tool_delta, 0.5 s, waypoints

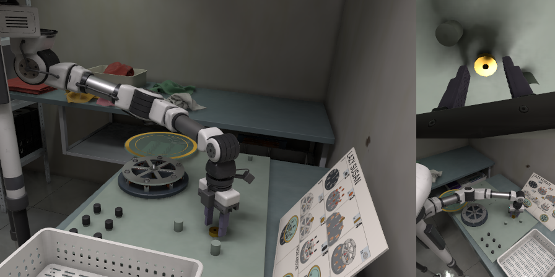R 56 539 755, 0 100 0, 61 0 -79, 47. Base. Camera 579, 2 36 93, 100 -7 0

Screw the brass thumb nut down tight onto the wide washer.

R500500512500500500500 B500500500
